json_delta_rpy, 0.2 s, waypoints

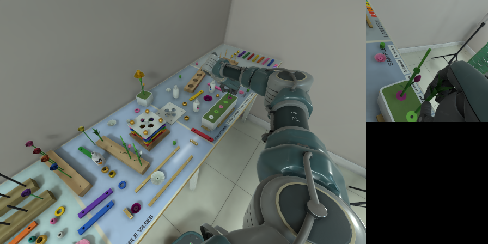R 515 -621 125, 11 -19 -98, -59 -80 9, 0, tips 17 35 106, 19 52 108, 7 44 71, -10 40 63, -22 40 57. Base. Head -34 49. Camera 118 -51 627, 54 -37 -75, -56 -83 0

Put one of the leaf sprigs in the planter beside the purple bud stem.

{"arm": {"position": {"x": 0.9, "y": 1.6, "z": -2.8}, "rotation": {"roll": -0.2, "pitch": 0.0, "yaw": 0.2}, "thumb": {"thumb_x": -0.1, "thumb_y": 0.6, "thumb_z": -0.5}, "index": {"index_x": 0.0, "index_y": -1.2, "index_z": -0.6}, "middle": {"middle_x": -0.1, "middle_y": 0.1, "middle_z": 0.4}, "ring": {"ring_x": 0.0, "ring_y": 0.0, "ring_z": -0.2}, "little": {"little_x": 0.3, "little_y": 0.1, "little_z": 0.0}}, "base": {"forward": -0.1, "left": -0.1, "turn_left": 0.0}}
